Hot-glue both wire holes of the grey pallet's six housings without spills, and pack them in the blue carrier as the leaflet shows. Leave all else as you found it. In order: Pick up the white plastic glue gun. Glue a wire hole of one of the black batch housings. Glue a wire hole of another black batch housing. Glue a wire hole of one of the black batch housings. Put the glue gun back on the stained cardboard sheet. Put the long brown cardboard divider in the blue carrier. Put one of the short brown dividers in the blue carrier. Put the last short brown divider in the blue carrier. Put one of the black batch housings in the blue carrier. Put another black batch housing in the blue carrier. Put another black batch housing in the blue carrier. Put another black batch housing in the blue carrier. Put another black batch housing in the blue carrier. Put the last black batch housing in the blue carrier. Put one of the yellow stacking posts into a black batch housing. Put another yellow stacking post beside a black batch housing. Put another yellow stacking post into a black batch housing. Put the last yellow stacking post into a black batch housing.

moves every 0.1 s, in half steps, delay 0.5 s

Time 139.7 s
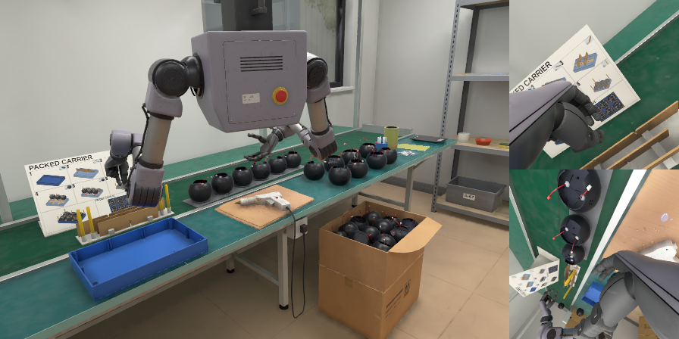C517 R488590630413482453483598493088t515495624i525598625m505598626r485598622l462595607e564580576 L360610574500600500564500423015t515468624i522438625m505438625r489460566l473462559e414588488

hold
hold
L502530498
L502558498
L502570496
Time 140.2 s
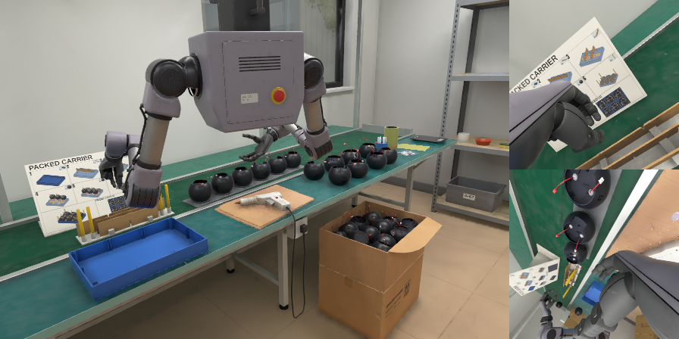C517 R485590631414482451484598492088t515495624i525598625m505598626r485598622l462595607e561580578 L358610571500600500566500425015t515468624i522438625m505438625r489460566l473462559e413588487

L502570496
L502568496
L502566496500498500500
L502556498
L500544500i500501500m500501500
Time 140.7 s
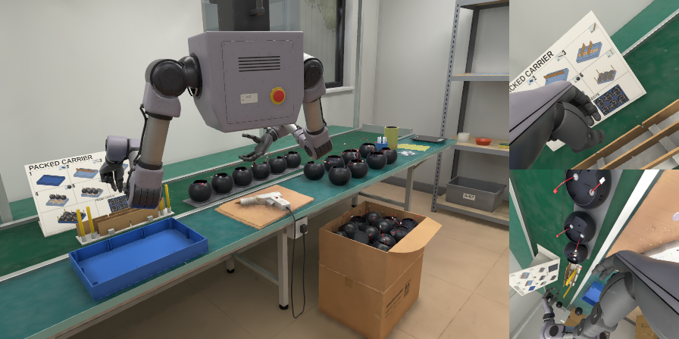C517 R484590631414482451484598492088t515495624i525598625m505598626r485598622l462595607e561580578 L358616571500600500566500425015t515468624i522438625m505438625r489460566l473462559e415589486

L500530500t500496500i500505500m500504500
L500520500m500504500
L500510500i500505500m500505500
Lt500497500i500505500m500505500
L500500500t500497500i500505500m500505500
